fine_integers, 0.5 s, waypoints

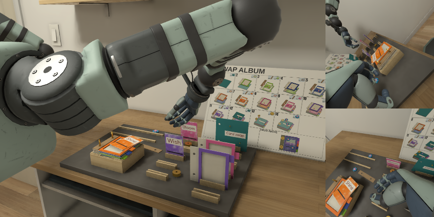R 481 -176 168, -40 68 -62, 86 3 -51, 13, tips 13 27 105, 17 52 105, 3 52 106, -11 53 102. L 457 139 125, 1 -1 -100, 0 100 -1, 24, tips 13 -14 90, 13 -65 92, 5 -36 62, -8 -34 55. Base. Camera -209 -526 470, 83 45 -33, 47 -88 -3
48115,-17609,16816,-17234,-14362,-1783,1252,1260,2672,10461,1745,5176,10496,344,5193,10552,-1086,5290,10167,45704,13920,12460,37,31341,-97,2401,1321,-1408,9004,1329,-6501,9155,499,-3637,6198,-817,-3388,5500,0,0,0

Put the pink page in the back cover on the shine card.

47520,-37504,15076,-18097,-17777,-6121,1250,1302,2725,10463,1743,5189,10494,294,5184,10551,-1083,5229,10166,45693,13867,12479,35,31339,-86,2414,1315,-1410,8999,1332,-6508,9151,501,-3639,6210,-821,-3402,5438,0,5,2
